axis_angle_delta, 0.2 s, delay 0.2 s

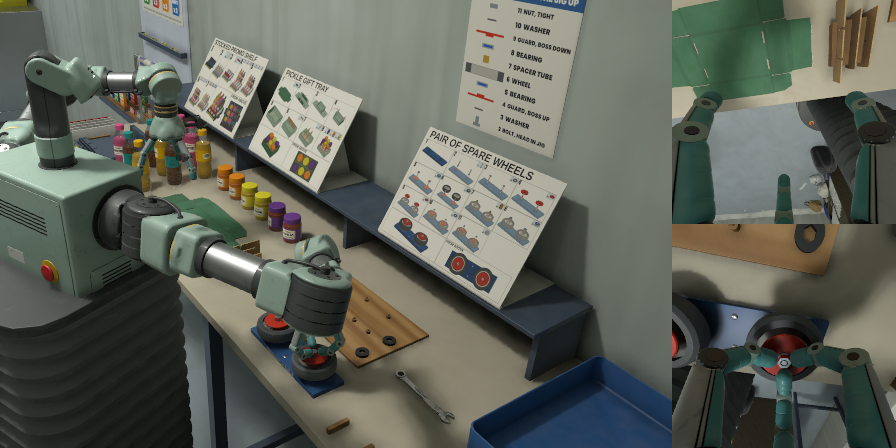R 262 -434 56, 0 0 -100, -67 -74 0, 16, tips 0 -16 132, 14 8 133, -14 8 133. L 478 191 250, 0 0 -100, 0 -100 0, 142, tips 0 82 147, 71 -41 147, -71 -41 147. Base. Camera -640 -1026 923, 76 46 -46, 54 -84 4

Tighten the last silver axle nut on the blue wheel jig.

right position: -0.1 0.0 -0.1; rotation: -0.01 0.00 1.00 60.4; gripper: 1.6; thumb: 0.0 0.0 0.0; index: 0.0 0.0 0.0; middle: 0.0 0.0 0.0
left position: 0.0 0.0 -0.1
base: 0.0 0.0 0.0
